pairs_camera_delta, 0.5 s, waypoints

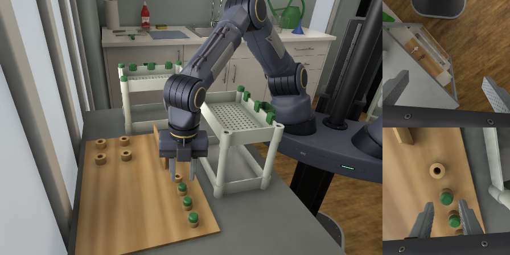R -22 120 640, -4 86 52, 100 0 7, 36. L 457 -39 511, -4 85 52, 88 28 -39, 110. Base. Camera 506, 4 -85 -52

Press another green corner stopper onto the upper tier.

R: position x=-1 y=+30 z=+18 rotation rx=+0.3 ry=-0.2 rz=+0.3 | L: position x=+0 y=+0 z=+0 rotation rx=+0.0 ry=+0.0 rz=+0.0 | base forward=+0 left=+0 turn_left=+0.0
